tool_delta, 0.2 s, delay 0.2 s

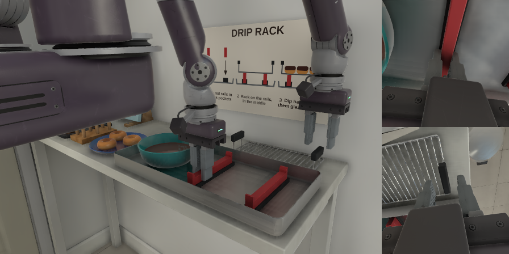R 294 225 594, -1 100 0, 75 1 -66, 38. L 16 272 544, 0 100 0, 75 0 -66, 15. Base. Camera 298, -1 29 96, 100 4 0

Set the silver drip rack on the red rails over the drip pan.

R500500500500500500500 L500499500501500500523 B500500500
